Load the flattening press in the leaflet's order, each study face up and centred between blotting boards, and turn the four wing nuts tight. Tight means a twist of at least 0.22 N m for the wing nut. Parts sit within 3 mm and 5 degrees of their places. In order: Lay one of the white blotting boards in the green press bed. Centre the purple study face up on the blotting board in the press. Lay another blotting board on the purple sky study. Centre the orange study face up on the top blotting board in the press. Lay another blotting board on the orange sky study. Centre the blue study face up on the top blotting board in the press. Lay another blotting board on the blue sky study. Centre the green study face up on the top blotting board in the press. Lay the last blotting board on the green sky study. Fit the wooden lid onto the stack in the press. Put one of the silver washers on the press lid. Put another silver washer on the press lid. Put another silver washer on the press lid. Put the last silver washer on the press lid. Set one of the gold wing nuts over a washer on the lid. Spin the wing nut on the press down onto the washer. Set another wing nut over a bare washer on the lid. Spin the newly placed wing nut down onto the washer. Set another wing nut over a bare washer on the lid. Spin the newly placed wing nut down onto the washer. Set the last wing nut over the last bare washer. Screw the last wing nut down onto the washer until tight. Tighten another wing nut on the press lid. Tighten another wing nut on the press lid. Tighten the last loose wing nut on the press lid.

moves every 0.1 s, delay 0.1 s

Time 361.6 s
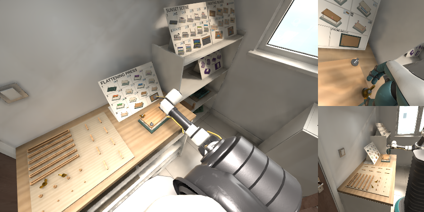C547 R524660400501600500510499600036t509521624i524572626m506572625r490540566l478539559e559623305 E460546

R497498519t506500501
R506498518t506504500
R513498514t505507500
R518499506t503509499
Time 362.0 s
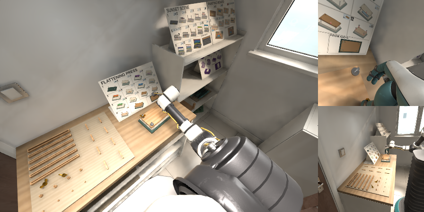C547 R523660407500600500510500600044t514514625i524572626m506572625r490540566l478539559e553622309 E460546

R520498498t500509499
R518499489t497508499
R514499483t494505499
R507499479t492502500
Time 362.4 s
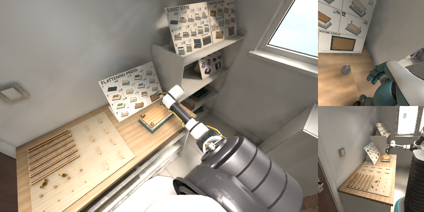C547 R529660408500600500510500599036t521522624i524572626m506572625r490540566l478539559e561620309 E460546

R499500477t491497501
R490500481t492493501
R483500487t495491501
R478499497t499492501
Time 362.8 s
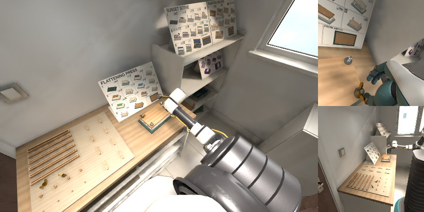C547 R530660401501600501510499599028t514530623i524572626m506572625r490540566l478539559e565621304 E460546

R479499505t501493501
R484499513t504495501
R492499517t505498501
R501499519t507501500
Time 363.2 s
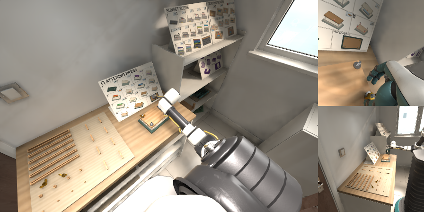C547 R522660401500600500510500600038t509519624i524572626m506572625r490540566l478539559e556623306 E460546

R509499516t506504500
R516498511t505507499
R519498504t502509499
R520498495t498509499
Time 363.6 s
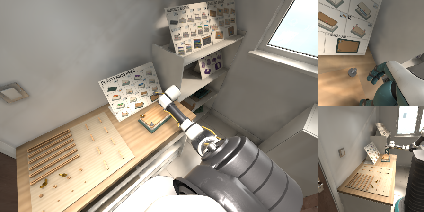C547 R525661408500600500510500600042t519515625i524572626m506572625r490540566l478539559e555621310 E460546

R517498487t495507499
R511499481t493505500
R504500478t492501500
R495501478t491496501
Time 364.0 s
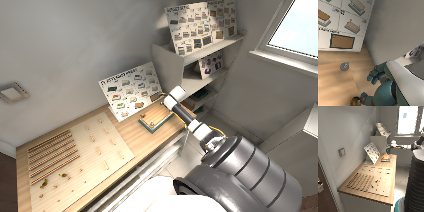C547 R530660405500600501510499599029t521529623i524572626m506572625r490540566l478539559e563619307 E460546

R488501482t493492501
R481500490t497490501
R479499499t500491501
R481498508t502493501
